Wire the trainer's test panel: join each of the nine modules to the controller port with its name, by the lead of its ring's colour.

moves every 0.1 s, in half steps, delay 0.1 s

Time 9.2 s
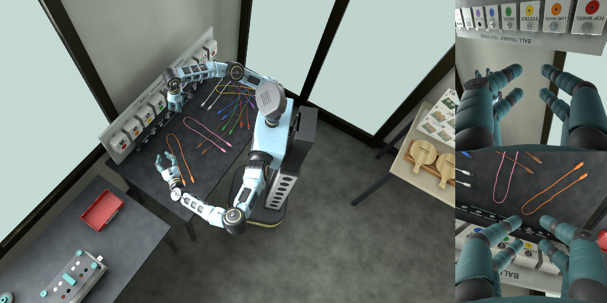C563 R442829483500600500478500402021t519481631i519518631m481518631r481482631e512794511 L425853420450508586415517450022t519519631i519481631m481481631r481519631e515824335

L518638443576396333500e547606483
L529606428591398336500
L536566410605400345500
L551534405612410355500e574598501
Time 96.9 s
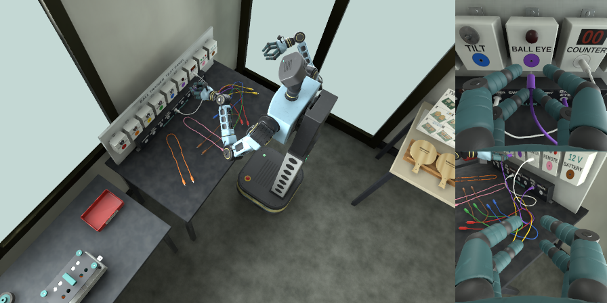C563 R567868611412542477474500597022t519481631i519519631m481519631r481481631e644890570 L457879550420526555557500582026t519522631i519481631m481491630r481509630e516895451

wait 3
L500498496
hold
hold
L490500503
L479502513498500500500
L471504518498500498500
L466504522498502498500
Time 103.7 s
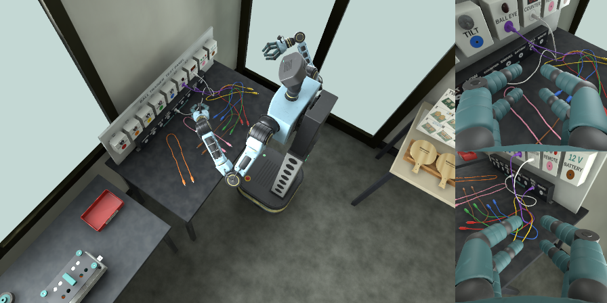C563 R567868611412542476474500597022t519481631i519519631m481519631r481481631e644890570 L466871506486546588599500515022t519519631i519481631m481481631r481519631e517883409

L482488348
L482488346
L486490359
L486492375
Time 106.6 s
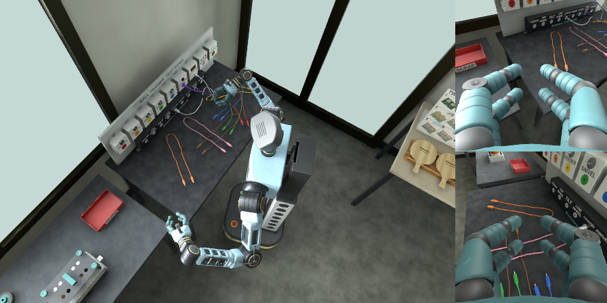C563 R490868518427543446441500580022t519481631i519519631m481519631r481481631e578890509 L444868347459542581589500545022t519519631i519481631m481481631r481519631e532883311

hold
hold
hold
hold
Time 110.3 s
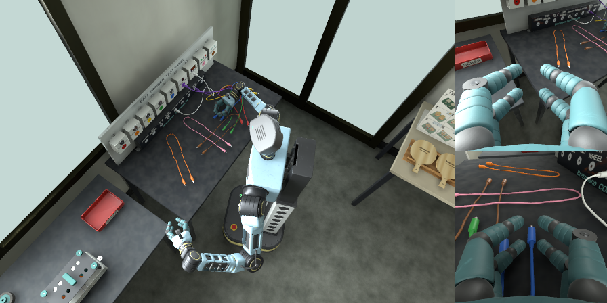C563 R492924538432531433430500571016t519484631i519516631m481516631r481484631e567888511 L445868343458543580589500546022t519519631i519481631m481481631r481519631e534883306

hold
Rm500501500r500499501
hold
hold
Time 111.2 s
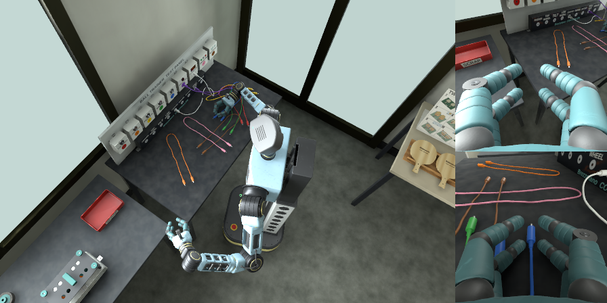C563 R492925537432531433430500571015t519484631i519516631m481516631r481484631e567888511 L445868343458542580589500546022t519519631i519481631m481481631r481519631e534883306

Rt500505500i500496500m500495500r500505500
Rt500505500i500496500m500495500r500506500
Rt500505500i500496500m500495500r500506500
Rt500505500i500496500m500495500r500507499
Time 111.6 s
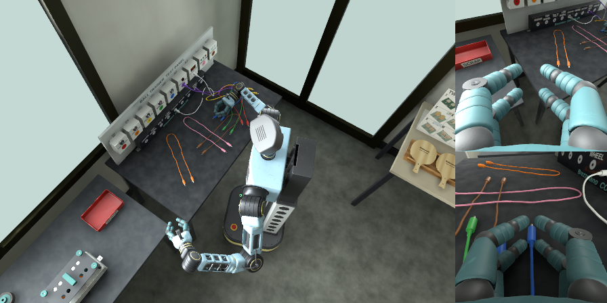C563 R492925537432531433430500571003t519491631i519511631m481511631r481487632e567888511 L445868342458542580589500546022t519519631i519481631m481481631r481519631e534883306

Ri500496500m500495500r500508499
Ri500496500m500500499r500503499
Rt500503499i500497499m500496498r500506497
R500504500t500504498i500495498m500494497r500508496
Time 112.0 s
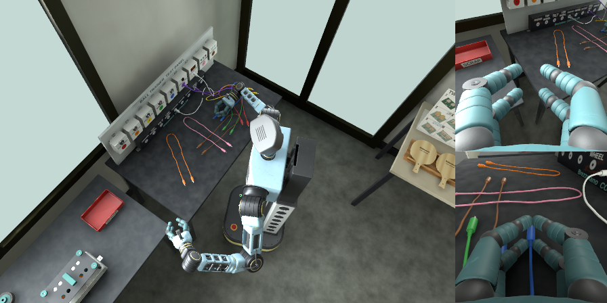C563 R492925537432531433430500571000t519495632i519508631m481509632r481489633e567888511 L445868342458542580589500546022t519519631i519481631m481481631r481519631e534883306

Rt500505498m500493498r500509497
Rr500509497
Rt500507496i500490495m500489495r500514494
Rt500515491i500478487m500477487r500526486
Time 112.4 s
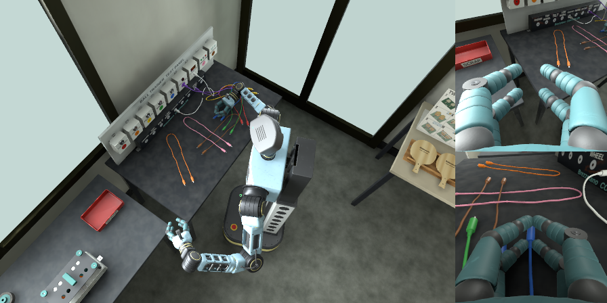C563 R492925537432531433430500571000t519496631i519508631m481508631r481489632e567888511 L445868342458542580589500546022t519519631i519481631m481481631r481519631e534883306

Rt500522486i500468478m500467478r500536476
Ri500468478m500468478r500536476
hold
hold
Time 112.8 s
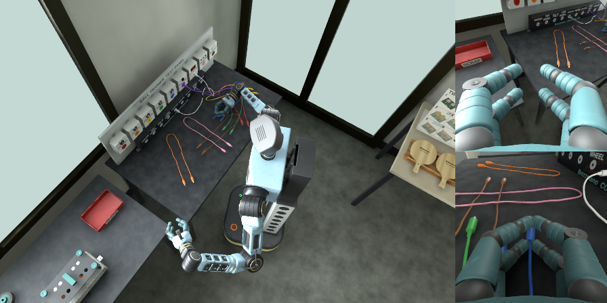C563 R492925537432531433430500571000t519497630i519507631m481506631r481490632e567888511 L445868342458542580589500546022t519519631i519481631m481481631r481519631e534883306

R502476502
R502448502
R500408502
R502378500
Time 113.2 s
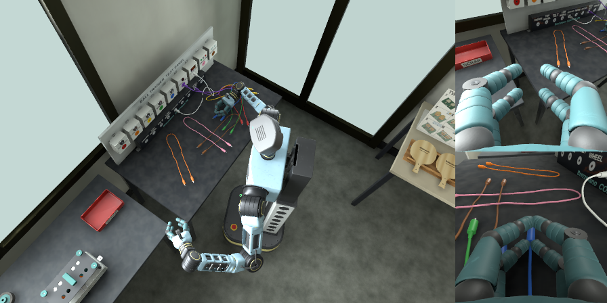C563 R492923537432531433430500571000t519497630i519507631m481506631r481491632e568888510 L445868343458543580589500546022t519519631i519481631m481481631r481519631e534883306

R502358498
R502352498500502500500
R500362496502512496500
R498380494507524490500
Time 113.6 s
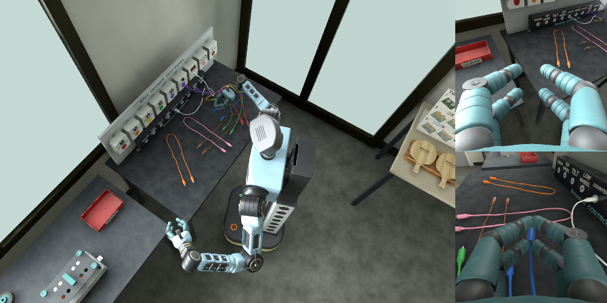C563 R492903538432532434430500572000t519497630i519507631m481506631r481491632e572886511 L445868343458542580589500546022t519519631i519481631m481481631r481519631e534883306

R495402490513532485500
R489420489515536479500
R483438489518538473500e540482503
R479450489518538469500e533476512
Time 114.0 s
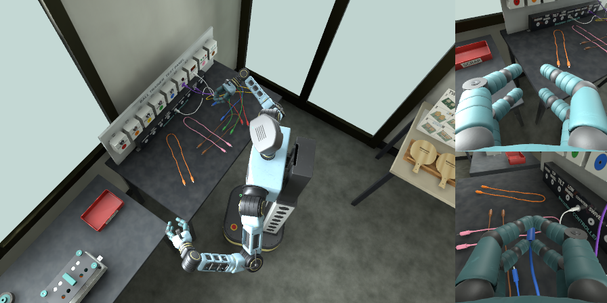C563 R491887537426541446441500581000t519497630i519507631m481506631r481491632e578885510 L445868343458543580589500546022t519519631i519481631m481481631r481519631e534883306

R475458488518538469500
R471462486516538469500
R467464488514540469500
R465468488512542469500
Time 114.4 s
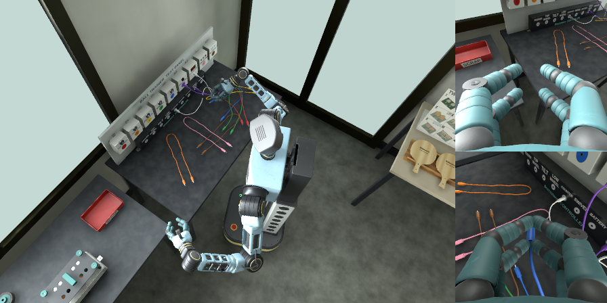C563 R487881536426558466459501591000t519497630i519507631m481506631r481491632e582881513 L445868343458543580589500546022t519519631i519481631m481481631r481519631e534883306

R461472487508544474500
R457474487505548480500
R455478487503550490500
R457480487500550502500
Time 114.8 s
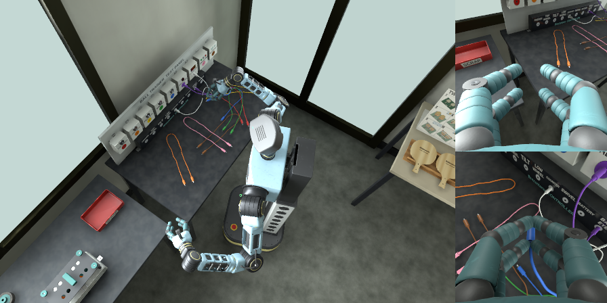C563 R481876534430570486480500598000t519497630i519507631m481506631r481491631e581875519 L445868343458543580589500546022t519519631i519481631m481481631r481519631e534883306

R459484485499550514500
R463488485500548524500
R465490486504544530500
R469492486506540534500
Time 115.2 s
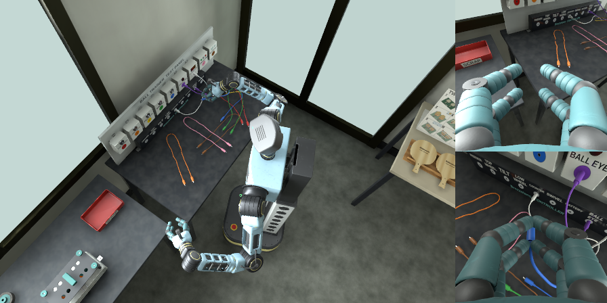C563 R474874533427568505507500600000t519497630i519507631m481506631r481491631e579875520 L445868343458543580589500546022t519519631i519481631m481481631r481519631e534883306

R471492486507538539500
R471494484509536539500
R469494484511536539500
R467494482513536539500
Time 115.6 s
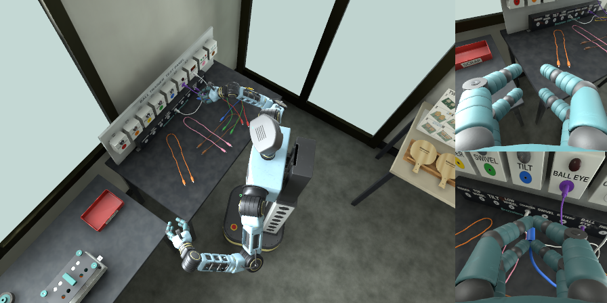C563 R468873532419554524528500596000t519497630i519507631m481506631r481491631e579881515 L445868343458543580589500546022t519519631i519481631m481481631r481519631e534883306

R461492479516536537500e466556442
R457492479516536533500
R451490477514532525500
R449490479511528519500
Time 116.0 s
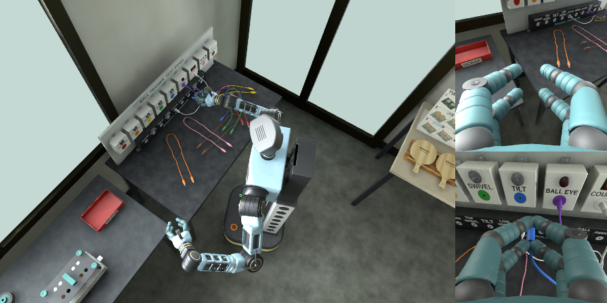C563 R462872529417535543546500589000t519497630i519507631m481506631r481491631e575890506 L445868343458543580589500546022t519519631i519481631m481481631r481519631e534883306

R461490483
R479492491506510506500
hold
hold
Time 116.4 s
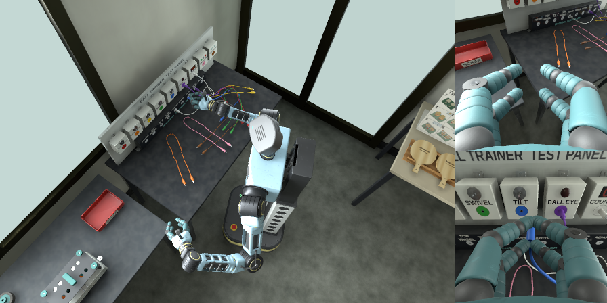C563 R456871527420527554556500583000t519497630i519507631m481506631r481491631e565895500 L445868342458543580589500546022t519519631i519481631m481481631r481519631e534883306

hold
R502500500
hold
B500501500
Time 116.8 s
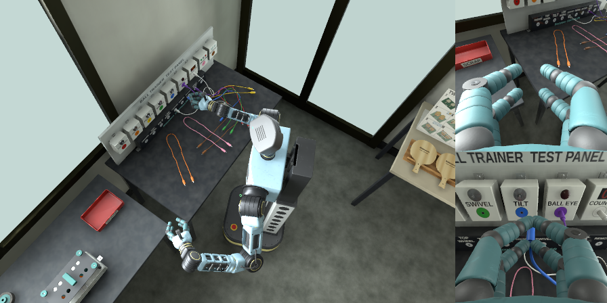C563 R455870527420526555557500582000t519497630i519507631m481506631r481491631e565895499 L445868343458542580589500546022t519519631i519481631m481481631r481519631e534883306

B503508500
B508520500
B514535500
B518547500
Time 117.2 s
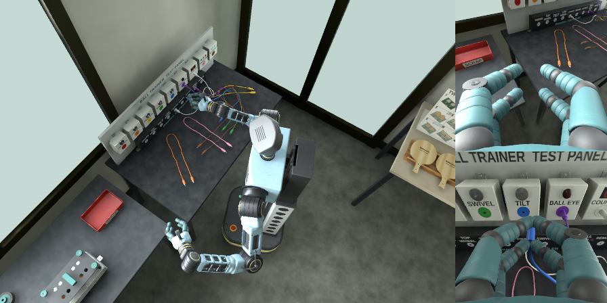C563 R454871525420526555557501582000t519497630i519507631m481506631r481491631e563895496 L444867341458543580589501546022t519519631i519481631m481481631r481519631e532883303

B521554500
B522554500
B520550500
B516541500
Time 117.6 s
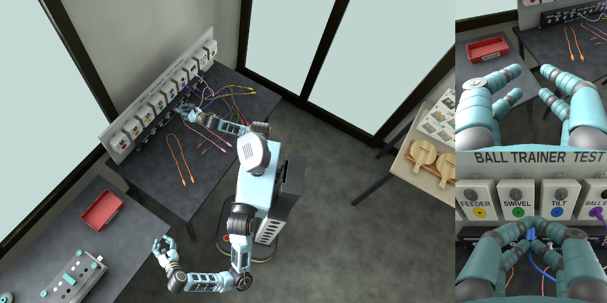C563 R440870504420526555557500582000t519497630i519507631m481506631r481491631e550895478 L430868320458542580589500546022t519519631i519481631m481481631r481519631e519883284

B511529499
B505514500
hold
hold
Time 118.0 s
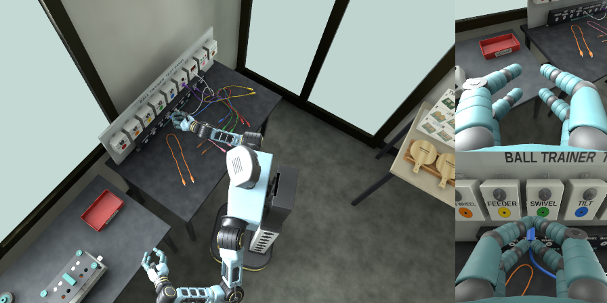C563 R433870492421526555557499582000t519497630i519507631m481506631r481491631e543895466 L422868308458542580589500546022t519519631i519481631m481481631r481519631e511883273

hold
hold
hold
hold
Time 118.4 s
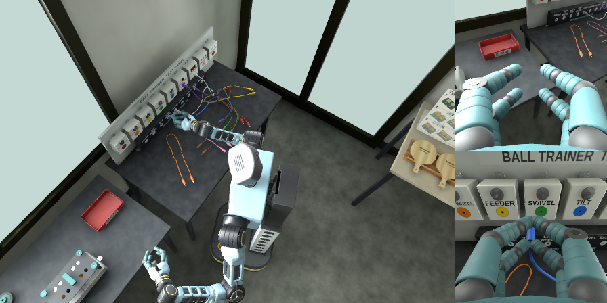C563 R433871494420526555557500582000t519497630i519507631m481506631r481491631e543895466 L423868310458543580589500546022t519519631i519481631m481481631r481519631e511883273

hold
hold
hold
hold
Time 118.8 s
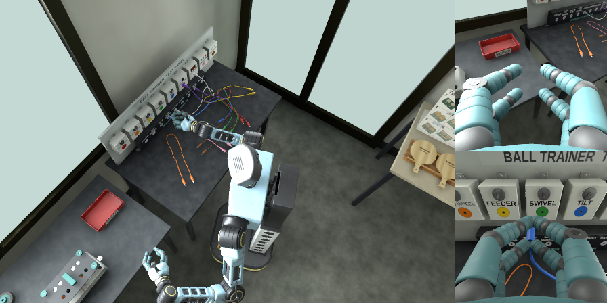C563 R433870493420526555557500582000t519497630i519507631m481506631r481491631e543895466 L423868309458542580589500546022t519519631i519481631m481481631r481519631e511883273

R502520500
R500544498
R500572498
R498594498e534510466
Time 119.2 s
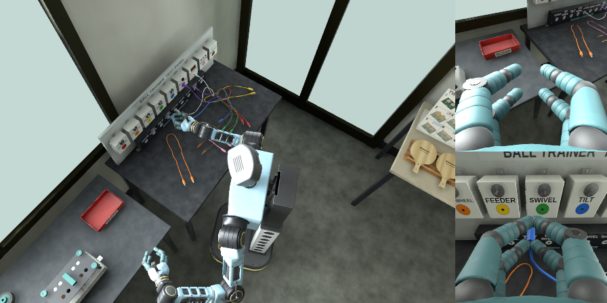C563 R433874493420526555557500582000t519497630i519507631m481506631r481491631e544896465 L422868309458542580589500546022t519519631i519481631m481481631r481519631e511883273

R498610498e535510462
R496622500e531510458
R490626503e517512455
R483626509e501512458
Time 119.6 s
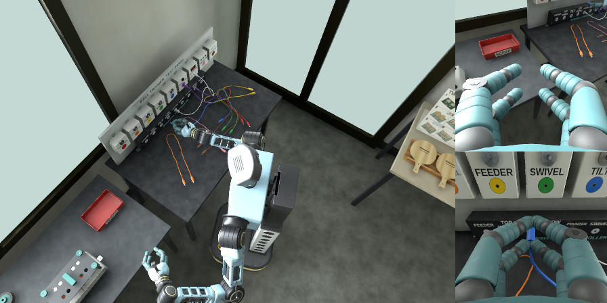C563 R432891493421526555557500582000t519497630i519507631m481506631r481491631e549897459 L422868309458542580589500546022t519519631i519481631m481481631r481519631e511883273

R471618516
R458606523
R452584531
R452562533
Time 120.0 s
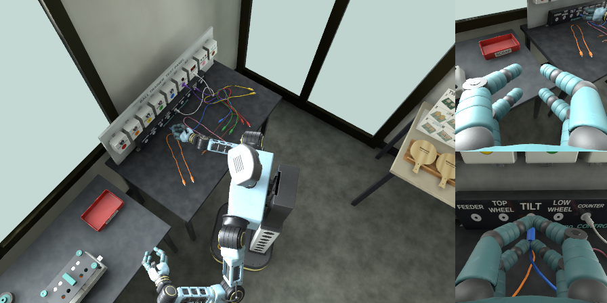C563 R427909496420525555557500582000t519497630i519507631m481506631r481491631e547899453 L423868309458542580589500546022t519519631i519481631m481481631r481519631e511883273

R466536526
R481518515
hold
hold
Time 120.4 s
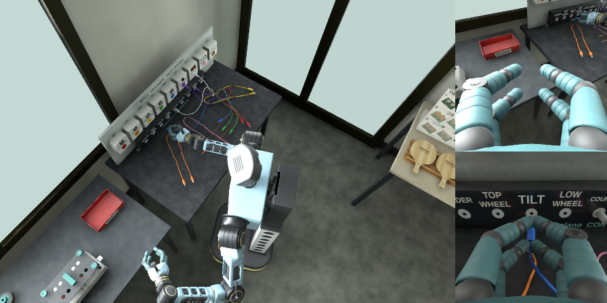C563 R422915499420526555557500582000t519497630i519507631m481506631r481491631e540900452 L422868309458542580589500546022t519519631i519481631m481481631r481519631e511883273

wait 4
R502498502
hold
R502498502
hold
hold
Rt500492499i500505499m500479488r500523488
Rt500490500i500506499
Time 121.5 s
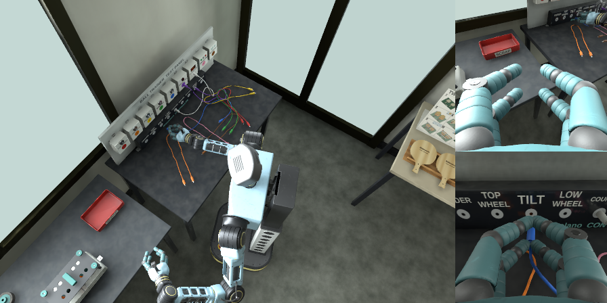C563 R421915500420526555557500582000t519497630i519507631m481506631r481491631e540900453 L422868309458542580589500546022t519519631i519481631m481481631r481519631e511883273

Rt500488501i500506500
Rt500485502i500508501
Ri500509501
Ri500509501m500485493r500517492
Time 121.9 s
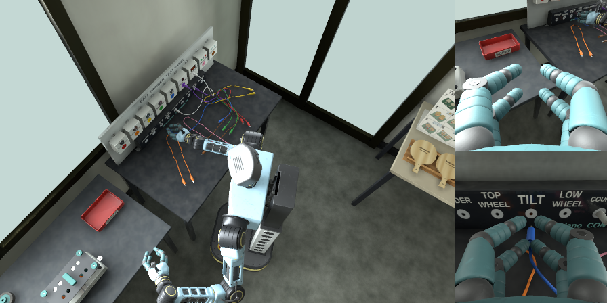C563 R421915500420526555557500582012t519484631i519513630m481507631r481490632e540900453 L422868309458542580589500546022t519519631i519481631m481481631r481519631e511883273

hold
hold
hold
R493498508500498502500
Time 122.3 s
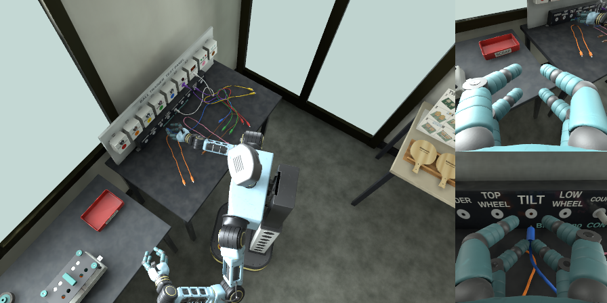C563 R421915500420526555557500582027t519477631i519521631m481507631r481490632e540900453 L423868309458542580589500546022t519519631i519481631m481481631r481519631e511883273

R485498515502496504500
R476500522502494504500
R474500524504494504500e476494522
R476500522e479496521
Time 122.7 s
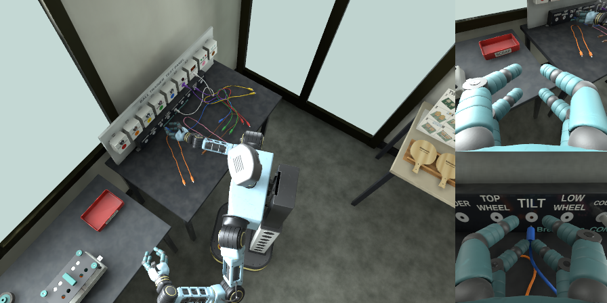C563 R419915502419524553555500583027t519477631i519521631m481507631r481490632e538900454 L423868309458542580589500546022t519519631i519481631m481481631r481519631e511883273

R481498517e481496515
R487500511e483498509
R489498509e486498505
R491500507e488498505
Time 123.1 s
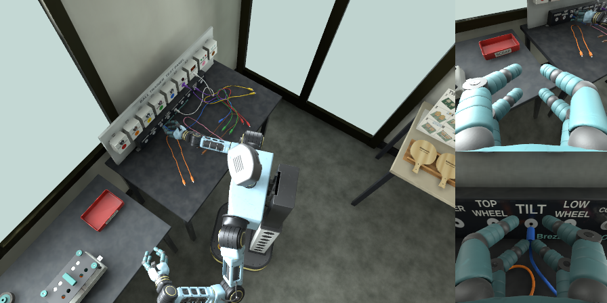C563 R416915504418523553554500584028t519477631i519521631m481507631r481490632e535899456 L422868309458542580589500546022t519519631i519481631m481481631r481519631e511883273

R491498507
R493500508
R494500506
hold
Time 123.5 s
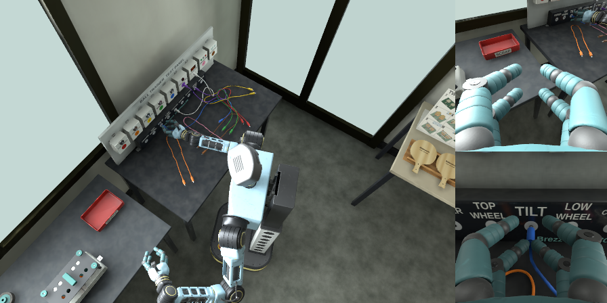C563 R414915505418523553554500584028t519477631i519521631m481507631r481490632e533899457 L423868309458542580589500546022t519519631i519481631m481481631r481519631e511883273

hold
R498500504
hold
hold
